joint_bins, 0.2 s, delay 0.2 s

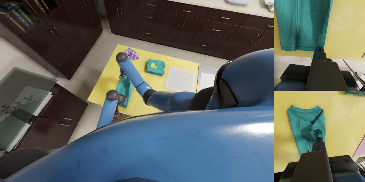R joints -17 24 80 -6 -112 40, 531 -101 911, -11 -14 -98, -41 -90 17, 3. L joints -33 -7 111 11 -97 1, 337 2 865, -1 -21 -98, -55 -81 18, 3. Torso joints 740. Base. Camera 87 -18 1647, 38 -13 -91, -31 -95 0

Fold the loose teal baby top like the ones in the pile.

123 137 108 126 136 119 13 134 128 126 132 129 123 11 128 128 128 128
